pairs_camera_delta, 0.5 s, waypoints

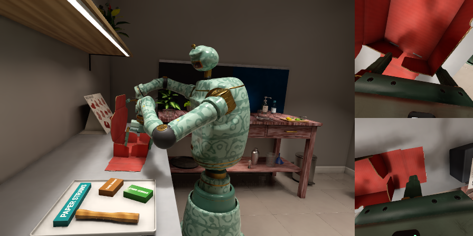R -252 26 1348, -8 97 22, -6 -22 97, 0. L -198 138 1018, -22 97 13, 95 18 24, 109. Base. Camera 384, 5 -98 -17

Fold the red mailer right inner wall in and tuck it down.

R: position x=-7 y=+24 z=+70 rotation rx=+0.7 ry=+0.5 rz=-1.6 | L: position x=-1 y=+9 z=+1 rotation rx=+0.4 ry=+0.6 rz=-2.4 grip=+1 | base forward=+0 left=+0 turn_left=+0.0
